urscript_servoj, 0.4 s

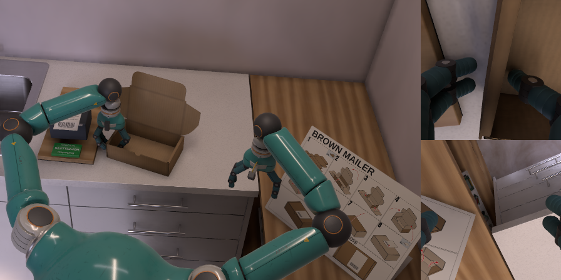R joints 133 79 -74 103 116 -106 -33, 460 -232 1071, -1 0 -100, -1 100 0, 106, tips 0 -63 146, 12 61 146, -12 61 147. L joints 106 71 -62 89 -84 100 -40, 562 268 939, 0 0 -100, 12 -99 0, 31, tips 0 26 145, 12 -21 146, -12 -23 146. Torso joints 382. Base. Camera -598 -361 2246, 70 18 -69, 33 -94 9
servoj([2.3213, 1.3866, -1.2947, 1.7958, 2.0329, -1.8449, -0.5792]) # right
rq_move(40) # right
set_thumb([0.000, -0.063, 0.146]) # right
set_index([0.012, 0.061, 0.146]) # right
set_middle([-0.012, 0.061, 0.147]) # right
servoj([1.8586, 1.2393, -1.0868, 1.5489, -1.4695, 1.7441, -0.6974]) # left
rq_move(193) # left
set_thumb([0.000, 0.026, 0.145]) # left
set_index([0.012, -0.021, 0.146]) # left
set_middle([-0.012, -0.023, 0.146]) # left
set_torso([0.382])
set_base([0.000, 0.000, 0.0000])

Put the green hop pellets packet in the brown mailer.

rq_move(39) # right
servoj([1.8581, 1.2398, -1.0865, 1.5498, -1.4696, 1.7431, -0.6971]) # left
rq_move(143) # left
set_thumb([0.000, 0.037, 0.145]) # left
set_index([0.012, -0.036, 0.146]) # left
set_middle([-0.012, -0.036, 0.147]) # left
